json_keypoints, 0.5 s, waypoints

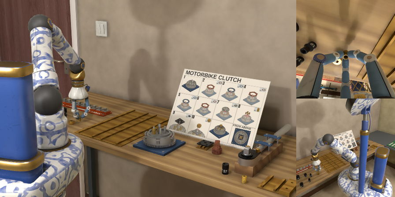R 515 76 33, 0 1 -100, -59 -81 0, 12, tips 0 -14 145, 12 7 146, -12 7 146. Base. Camera -1280 -765 693, 92 25 -28, 26 -96 0
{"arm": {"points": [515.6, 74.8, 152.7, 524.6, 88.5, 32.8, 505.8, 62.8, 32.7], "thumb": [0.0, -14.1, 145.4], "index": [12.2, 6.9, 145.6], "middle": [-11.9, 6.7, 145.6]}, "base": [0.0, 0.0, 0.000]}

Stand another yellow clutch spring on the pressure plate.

{"arm": {"points": [492.6, 12.8, 225.7, 498.0, 21.8, 105.7, 486.2, 5.6, 105.6], "thumb": [0.0, -11.4, 144.2], "index": [8.4, 4.9, 143.0], "middle": [-8.2, 4.8, 143.0]}, "base": [0.1, 0.3, 0.000]}
